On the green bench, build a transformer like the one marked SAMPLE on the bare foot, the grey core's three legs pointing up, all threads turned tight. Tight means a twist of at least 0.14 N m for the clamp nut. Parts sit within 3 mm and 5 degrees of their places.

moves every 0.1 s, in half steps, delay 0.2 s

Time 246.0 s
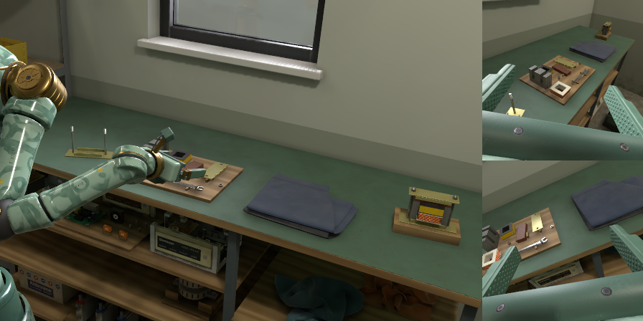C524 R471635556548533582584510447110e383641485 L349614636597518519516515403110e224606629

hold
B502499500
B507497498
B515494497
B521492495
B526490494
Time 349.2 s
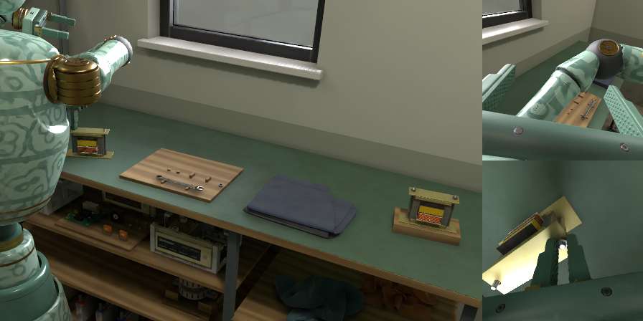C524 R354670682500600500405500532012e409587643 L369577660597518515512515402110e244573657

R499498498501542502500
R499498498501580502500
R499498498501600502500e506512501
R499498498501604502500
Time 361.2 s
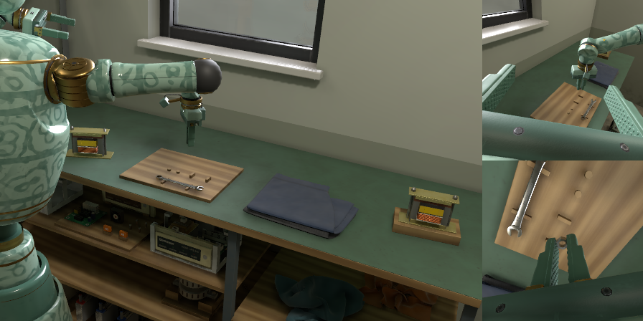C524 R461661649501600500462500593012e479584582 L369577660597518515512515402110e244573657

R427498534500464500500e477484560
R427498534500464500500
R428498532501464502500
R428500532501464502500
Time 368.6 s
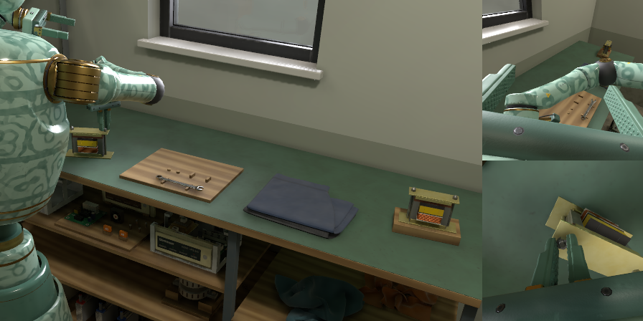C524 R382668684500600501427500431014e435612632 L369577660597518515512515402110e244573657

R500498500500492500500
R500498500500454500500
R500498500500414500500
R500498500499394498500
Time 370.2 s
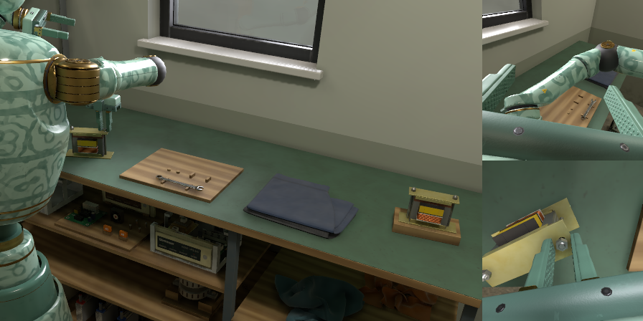C524 R382669683500600500600500505021e435597636 L369577660597518515512515402110e244573657

R500498500500390500500
R500498500500392500500
R499498498497392500500
R499498498497390500500
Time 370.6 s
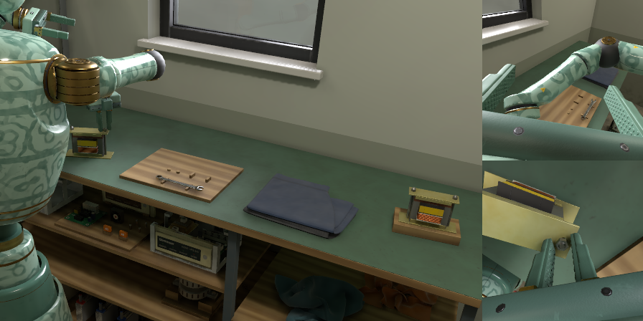C524 R382669684500600500565500576021e435593636 L369577660597518515512515402110e244573657

R500500500499390498500
R500498500500390500500
R500498500500392500500
R499498498499392498500
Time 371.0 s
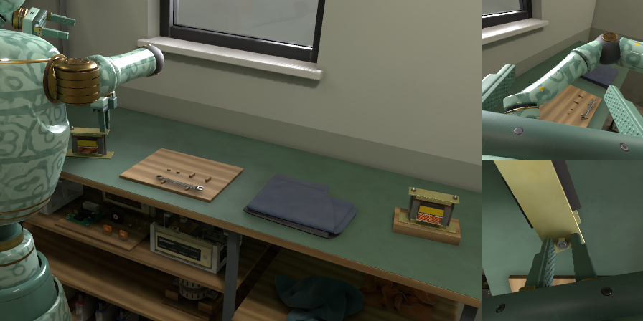C524 R382669684500600500491500600021e433590637 L369577660597518515512515402110e244573657

R499500498499390498500
R499498498497390500500
R502498499499398498500
R501498502500436500500
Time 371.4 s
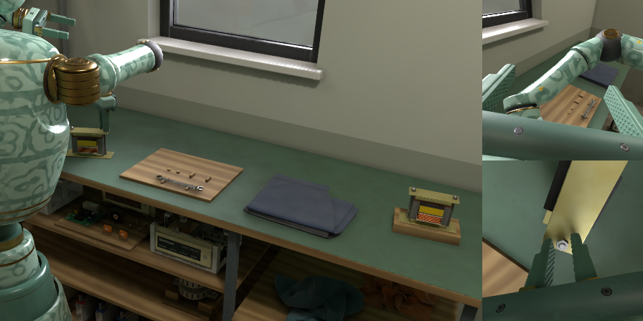C524 R382669683500600500429500570021e433588637 L369577660597518515512515402110e244573657

R500500500500476500500
hold
R500500497500500500479
hold
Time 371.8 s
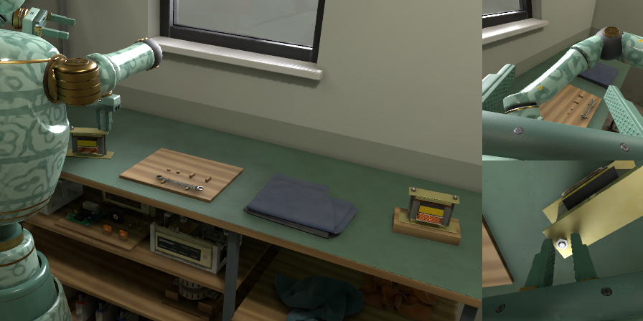C524 R382669684500600500404500528021e432586637 L369577660597518515512515402110e244573657

hold
hold
R499498498500508500500
R499498498500544500500e504512499
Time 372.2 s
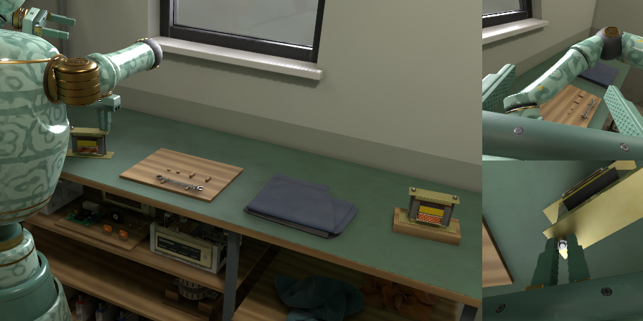C524 R382669684500600500404500528012e432586637 L369577660597518515512515402110e244573657

R499498498500584500500
R499500498501604502500
R499500498501606502500
R499500498501606502500
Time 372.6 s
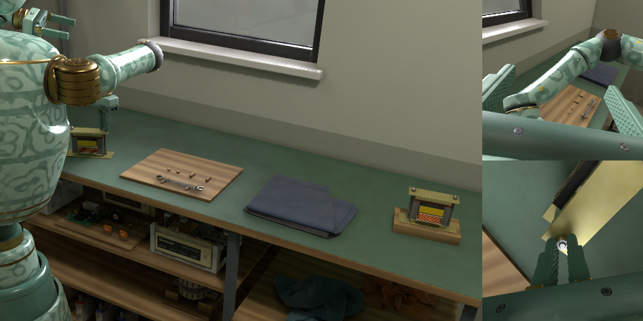C524 R382669684500600500423501564012e433588637 L370577660597518515512515402110e244573657

R499500498501606502500
R499500498501606502500
R499500498503606500500
R500500500503608500500
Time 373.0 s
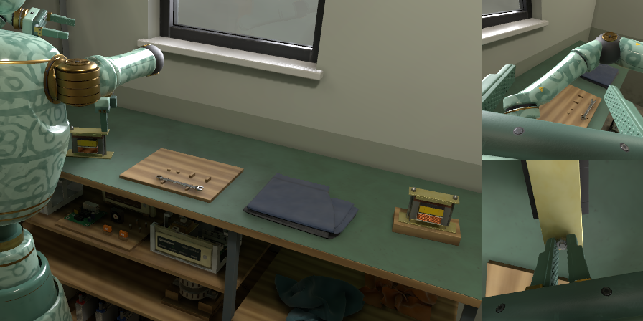C524 R382669683500600499490501600012e434591637 L369577660597518515512515402110e244573657

R500500500503606500500
R500500500501606502500
R500500500503606500500
R500500500503608500500
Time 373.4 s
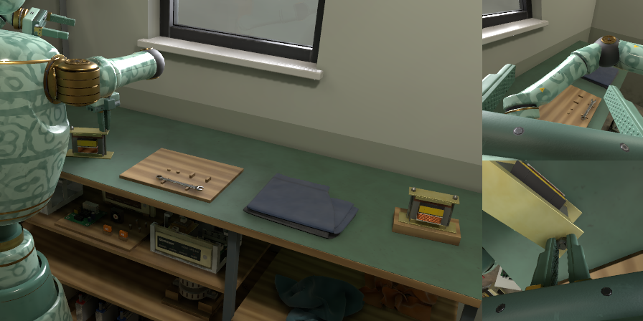C524 R382669683500600499564500577012e434593636 L369577660597518515512515402110e244573657

R500502500503608500500
R502502499503606500500
R502502499503606500500
R502502499501606502500
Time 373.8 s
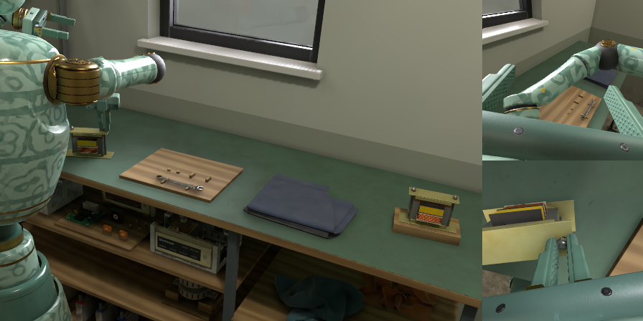C524 R382669683500600500600500500012e435597635 L369577659597518515512515402110e244573657

R502502499500606500500
R502502499500606500500
R502502499502608499500
R503502497502608499500
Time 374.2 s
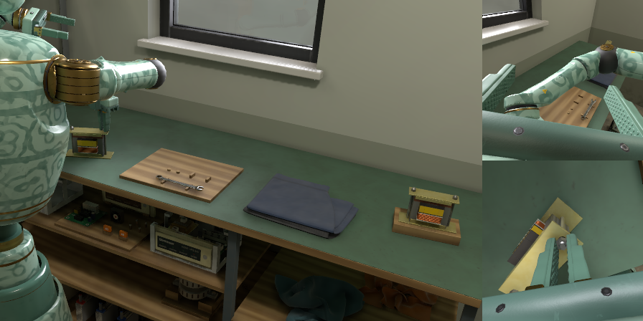C524 R382669684500600500577500436012e436600635 L369577660597518515512515402110e244573657

R503502497500606500500e499530493
R502504496500606500500
R502504496502606499500
R502504496502606499500
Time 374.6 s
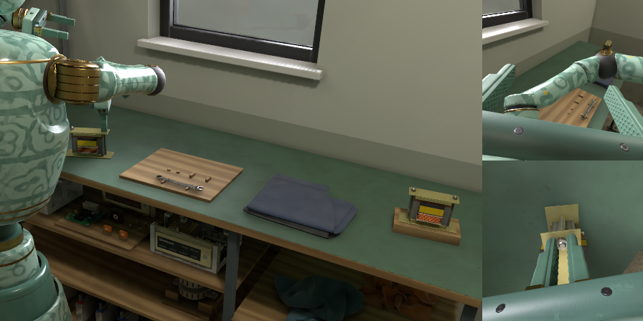C524 R382669684500600500500500400012e435607634 L369577660597518515512515402110e244573657

R502504496501606502500
R502504496501608502500
R503504495500600500500
R502504493500564500500
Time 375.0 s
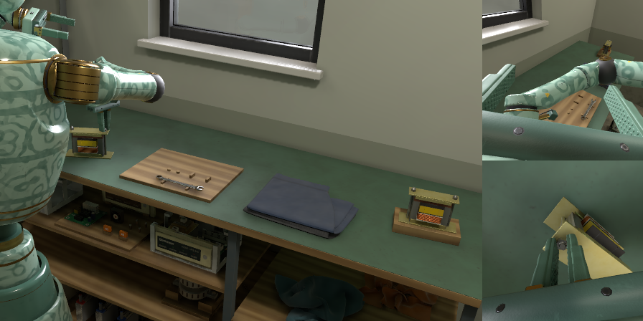C524 R382669684500600501429500430012e435612632 L369577660597518515512515402110e244573657

hold
hold
hold
R501504494497500500510
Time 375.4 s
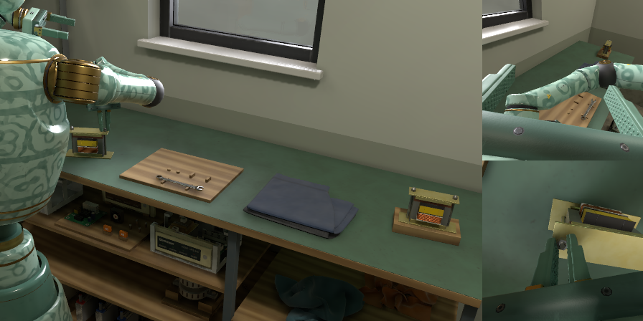C524 R382669684499600501412500452012e435614632 L369577660597518515512515402110e244573657

R502504493497500500509
R501504494499498498500
hold
R500498500500492500500
R500498500500456500500
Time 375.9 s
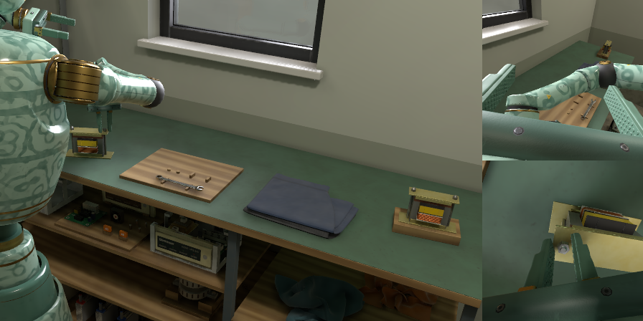C524 R383670683500600500412500453022e435614631 L370577659597518515512515402110e244573657

R500498500497414500500
R500498500497394500500
R500498500500392500500
R500498500500390500500
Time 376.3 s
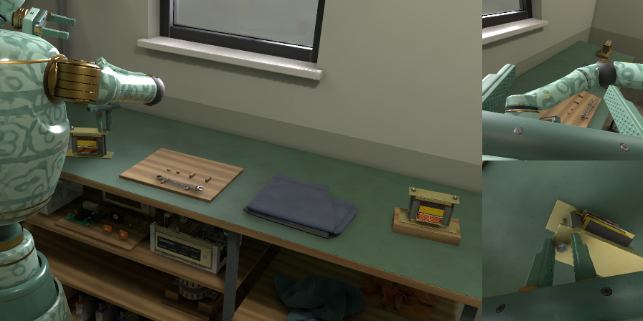C524 R382670684500600500439500421021e435610633 L369577660597518515512515402110e244573657

R500498500497390500500
R500498500497392500500
R500498500500392500500
R500498500500390500500
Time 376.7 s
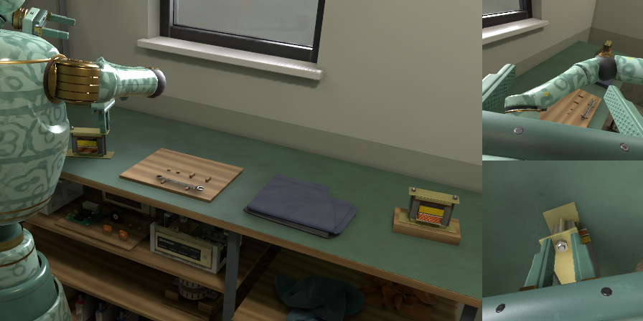C524 R382670684500600499515499401021e435605634 L369577660597518515512515402110e244573657

R500498500500390500500
R500498500497392500500
R500498500497392500500
R499498498500390500500
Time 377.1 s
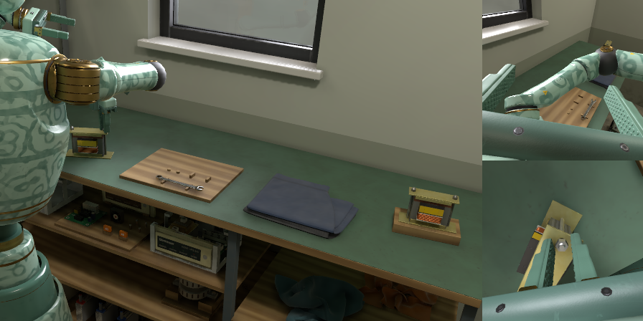C524 R382670684500600500576500435021e436601635 L369577660597518515512515402110e244573657

R499498498500390500500
R500498500500392500500
R500498500497392500500
R500498500497390500500
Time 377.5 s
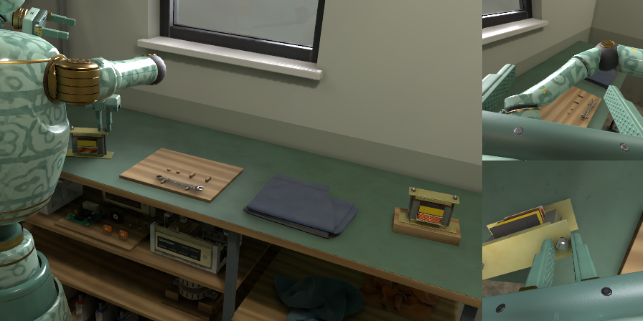C524 R382670683500600500598500519021e435596636 L369577660597518515512515402110e244573657

R500498500500390500500
R500498500500392500500
R500498500499392498500
R499498498499390498500
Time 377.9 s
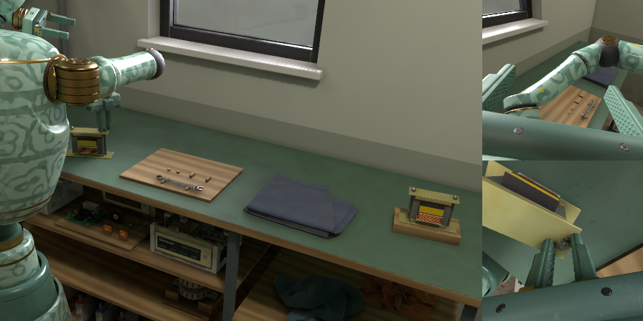C524 R382670684500600500562500578021e434593636 L369577660597518515512515402110e244573657

R500498500500390500500
R500500500498392501500
R499498498497392500500
R500498500499390498500
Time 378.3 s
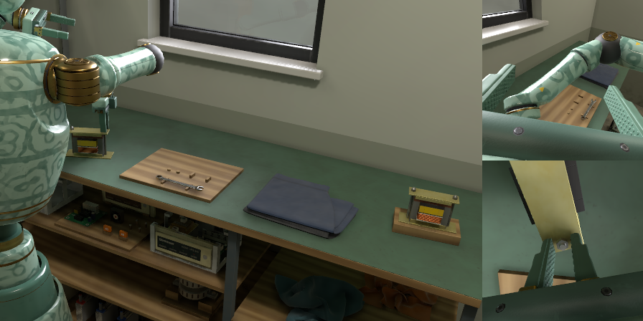C524 R382670684500600500477500597021e433589637 L369577660597518515512515402110e244573657

R500498500499398498500
R502500499500436500500
R500498500500476500500
hold
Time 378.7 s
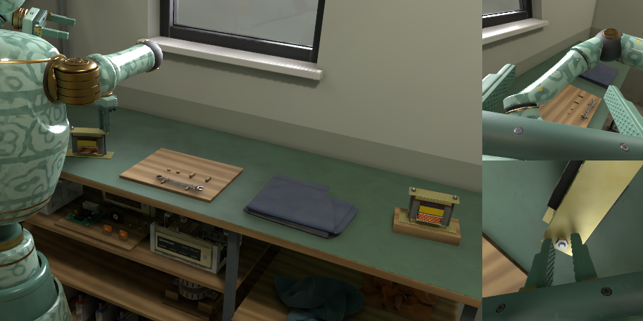C524 R382670684500600500417500556021e433587637 L369577660597518515512515402110e244573657

R499498498500500500479
hold
hold
hold
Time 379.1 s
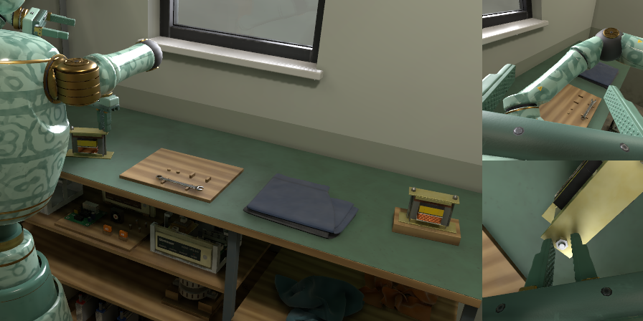C524 R382670683500600500415500552012e433587637 L369577660597518515512515402110e244573657

R500500500500508500500
R500500500500546500500
R500500500501586502500e506514498
R500500500501606502500
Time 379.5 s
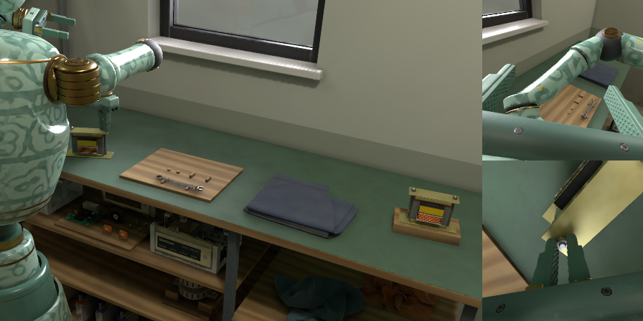C524 R382670683500600500418500557012e432587637 L369577659597518515512515402110e244573657

R500500500503608500500
R500500500503608500500
R500500500501610502500
R500500500501610502500
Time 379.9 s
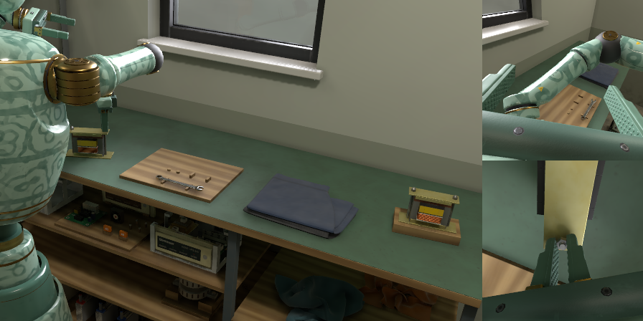C524 R382670683500600500480500598012e433590637 L369577659597518515512515402110e244573657

R500500500503610500500
R500502500503610500500
R500502500503610500500
R500502500503610500500
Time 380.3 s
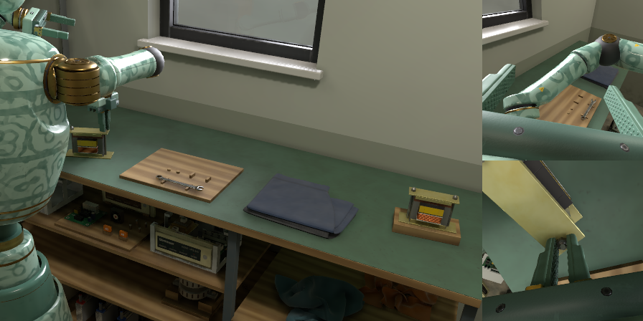C524 R382669683500600500548500587012e434592636 L369577660597518515512515402110e244573657

R502502499501610502500e507524497
R502502499501610502500
R502502499502610499500
R502502499502610499500
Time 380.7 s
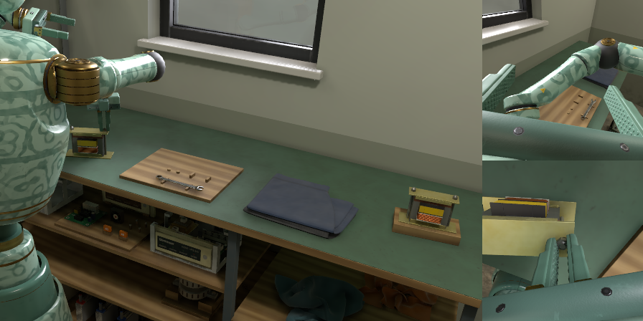C524 R382669684500600500599500515012e435597635 L369577659597518515512515402110e244573657

R502502499502610499500
R502502499501610502500
R502504499501610502500
R502504499502610499500
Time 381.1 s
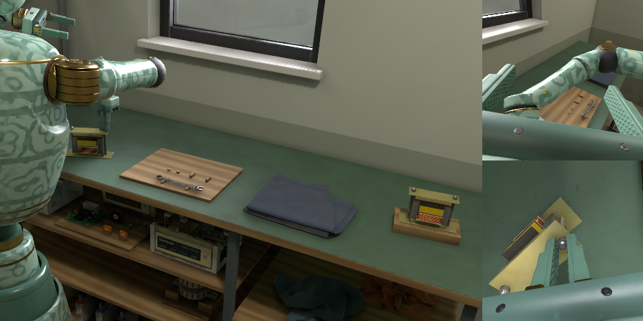C524 R382669684500600500585500447012e436600635 L369577660597518515512515402110e244573657

R502504496502610499500
R502504496500610500500
R502504496501610502500
R502504496500610500500e498534491
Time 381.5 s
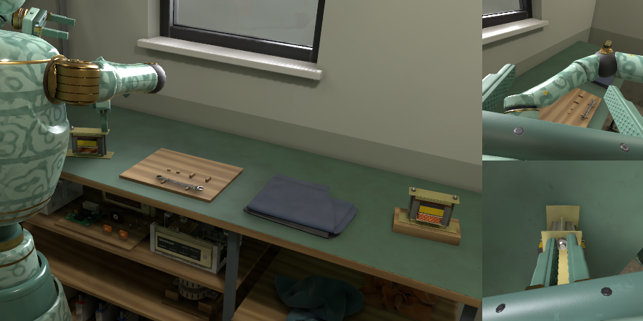C524 R382669684500600500510500401012e436605634 L369577660597518515512515402110e244573657

R502504496500610500500
R502504496500610500500
R501506494500602500500
R501504494500564500500
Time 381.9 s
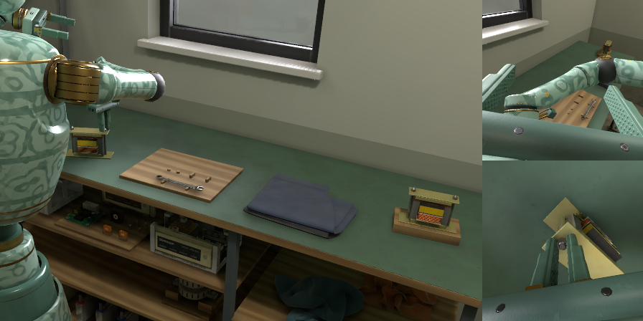C524 R382669684500600500435500424012e435611633 L369577660597518515512515402110e244573657

R501504494500524500500
hold
hold
R501504494499498498510
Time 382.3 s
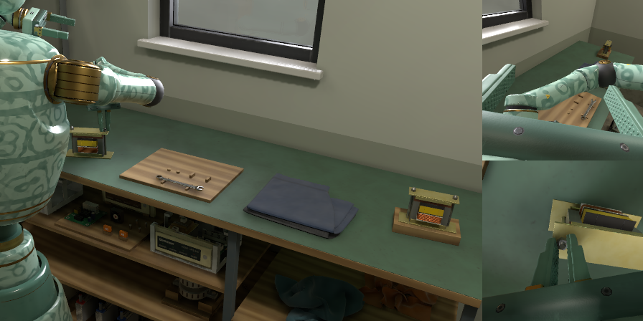C524 R382669684500600500411500455012e435613632 L369577660597518515512515402110e244573657

R501504494499498498509
R500502497
hold
R500500497498492501500
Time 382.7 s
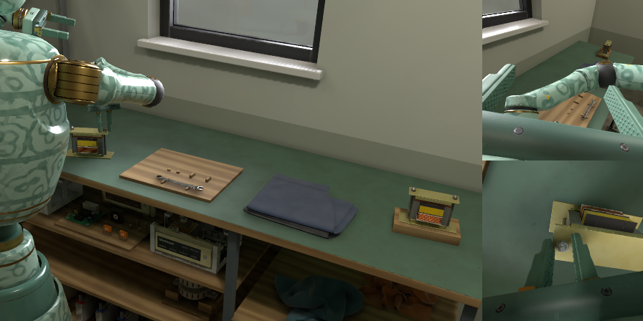C524 R382670684500600500411500455021e435614632 L369577660597518515512515402110e244573657

R500500497498454501500
R500500500500414500500
R500500500500394500500
R500500500499392498500
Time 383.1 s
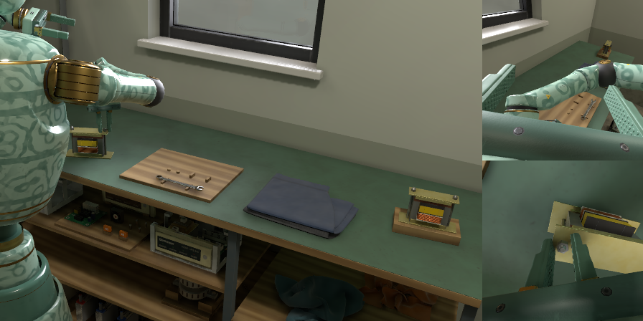C524 R382670683500600500418500443021e435613632 L369577660597518515512515402110e244573657

R502500499499392498500
R500498500497390500500
R502498499497390500500
R500498500500390500500
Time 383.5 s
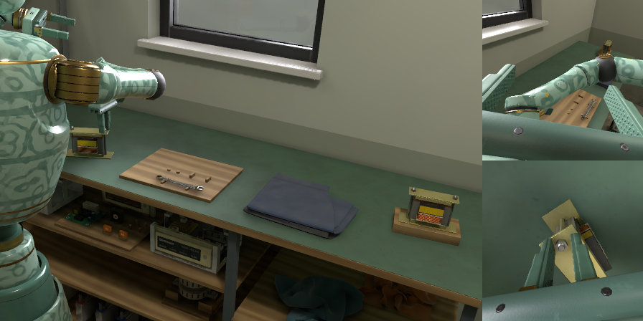C524 R382670683500600500492500400021e436606634 L369577660597518515512515402110e244573657

R500498500500390500500
R500498500500392500500
R500498500499392498500
R500498500499392498500
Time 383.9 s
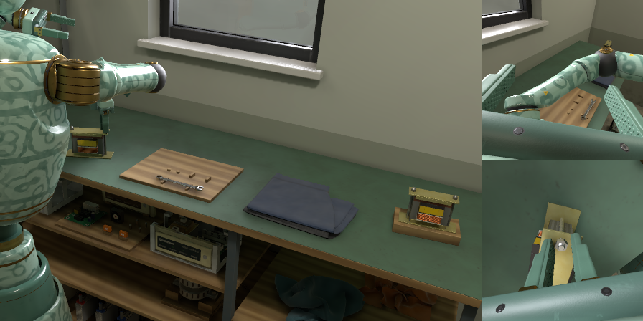C524 R382670683500600500567500426021e436601635 L369577660597518515512515402110e244573657

R500498500498390501500
R500498500498390501500
R500498500500390500500
R497498500499392498500
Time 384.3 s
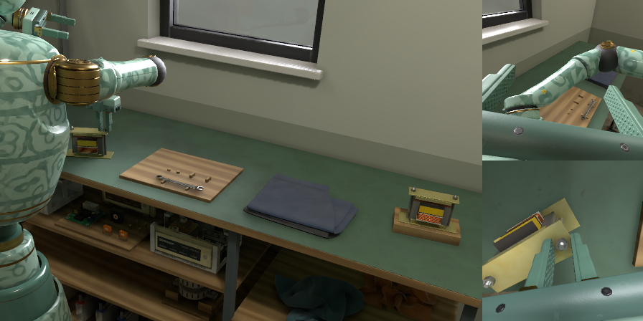C524 R382670683500600500600500497021e435597635 L369577660597518515512515402110e244573657

R499498498499392498500
R500498500500390500500
R501498502498390501500
R500498500497392500500
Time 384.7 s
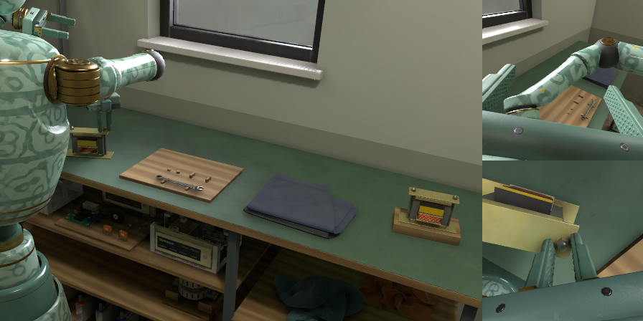C524 R382670683500600500572500570021e435593636 L369577660597518515512515402110e244573657

R499498498499392498500
R499498498500390500500
R500500500500390500500
R500498500499390498500
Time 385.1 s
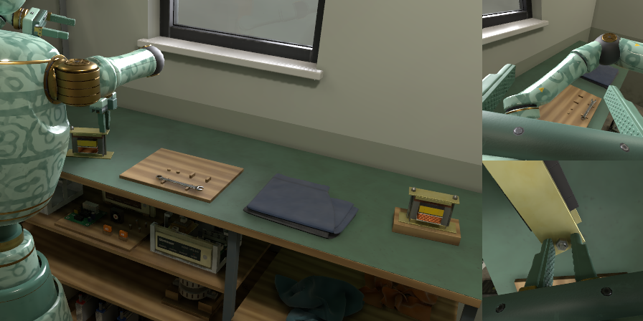C524 R382670684500600500510500600021e434591637 L369577660597518515512515402110e244573657

R500498500499392498500
R499498498499398498500
R502498499500436500500
R500498500500476500500
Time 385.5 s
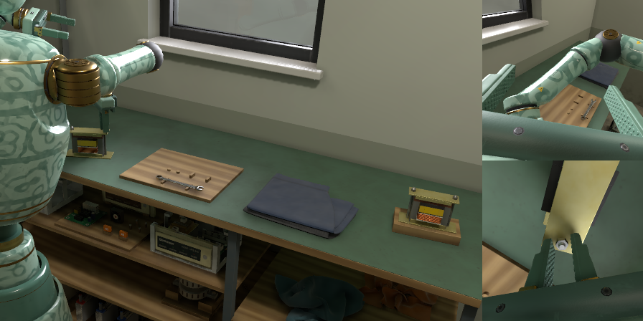C524 R382670684500600500435500576021e433588637 L369577660597518515512515402110e244573657

hold
R499500498500500500479
hold
hold
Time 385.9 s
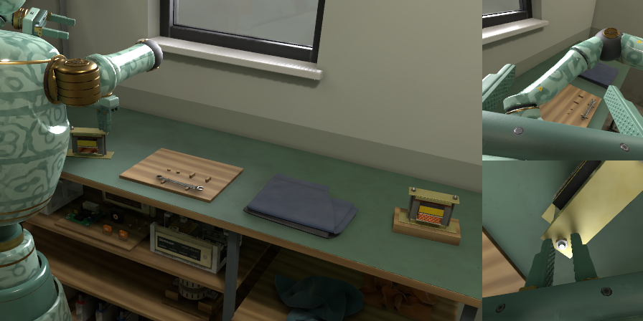C524 R382670684500600500416500554016e433587637 L369577660597518515512515402110e244573657

hold
R499500498500508500500
R499500498500546500500
R499500498500586500500
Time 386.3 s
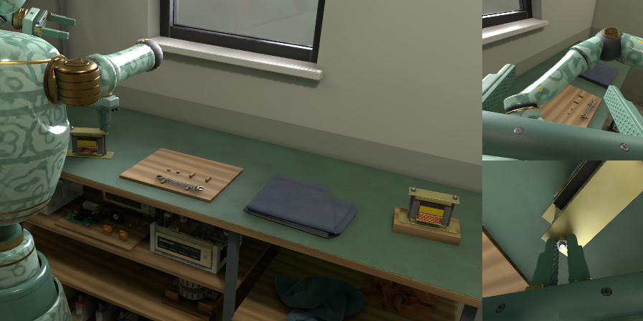C524 R382670684500600500417500555012e433587637 L369577660597518515512515402110e244573657

R499500498501606502500
R499500498501608502500
R499500498501608502500e507520497
R499500498501610502500
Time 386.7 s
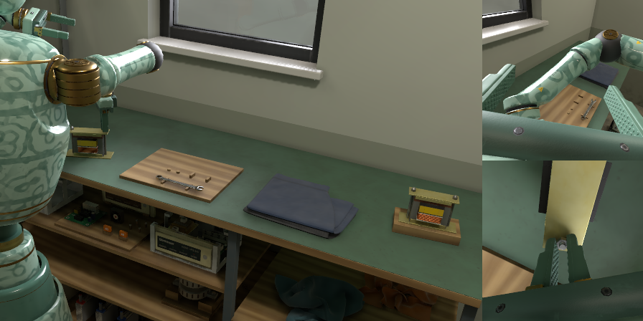C524 R382670683501600500463500593012e433589637 L369577660597518515512515402110e244573657

R500500500501610502500
R500500500501610502500
R500502500503610500500
R500502500503608500500
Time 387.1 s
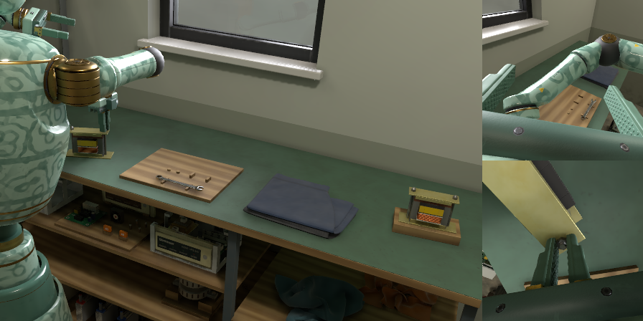C524 R382670683500600499550501587012e434593636 L369577659597518515512515402110e244573657

R500502500503608500500
R500502500503610500500
R502502499503610500500
R502502499503608500500
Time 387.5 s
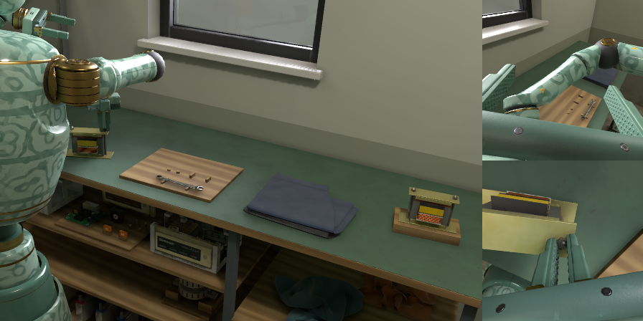C524 R382670683500600500597500524012e435596636 L369577659597518515512515402110e244573657

R502502499501608502500
R502502499501610502500
R502502499500610500500
R502504499502610499500
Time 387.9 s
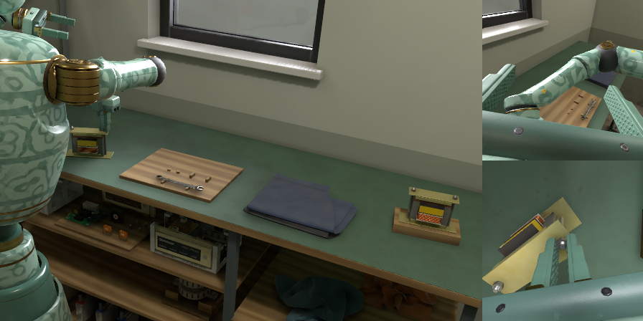C524 R382670684500600500585500447012e436600635 L369577660597518515512515402110e244573657

R502504499502608499500
R503504497503608500500
R503504497501610502500
R502504496500610500500e498532491
